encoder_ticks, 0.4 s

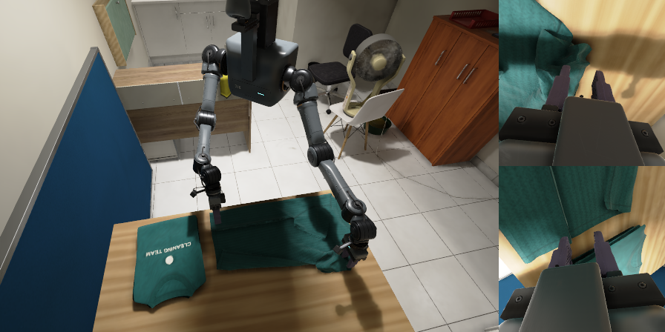R joints 46 -15 -33 48 -33 -59 -60, 640 151 878, 38 32 -87, 65 57 50, 36. L joints 39 33 34 43 -8 -84 94, 517 713 853, 11 9 -99, 75 65 15, 35. Torso joints 435. Base. Camera 1042 537 1838, -58 -33 -75, -50 87 1
2576,1878,1671,2593,1673,1373,1360,36,2489,2419,2433,2539,1956,1096,3113,35,435,0,0,2048

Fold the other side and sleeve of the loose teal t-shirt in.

2576,1879,1671,2593,1673,1372,1360,36,2529,2448,2405,2424,1968,1178,3099,35,435,0,0,2048
